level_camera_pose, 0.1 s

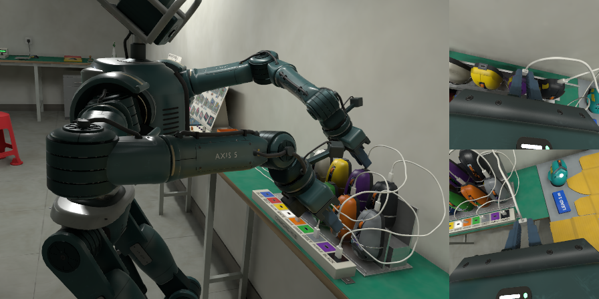R 227 333 687, 65 72 25, 36 1 -93, 15. L 381 298 987, 67 70 25, 35 0 -94, 11. Base. Camera 1307, 2 28 96, 100 -7 0
R557583422565572525536501407015 L595575497567570525535500406011 B500500500

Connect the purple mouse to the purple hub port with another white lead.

R557583422565572525536501407000 L595577497567571524535500406000
